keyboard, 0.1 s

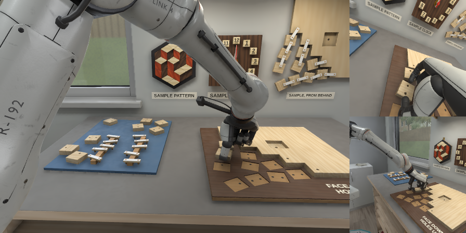R 170 364 666, -14 99 7, 39 -1 92, 29, tips 23 32 155, 24 101 157, 9 64 91, -14 60 81, -31 59 73. Base. Camera 389, 0 32 95, 100 1 0

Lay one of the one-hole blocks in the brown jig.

> r1 x1 middle 0 -1 3 ring 0 -1 3 little 0 0 2
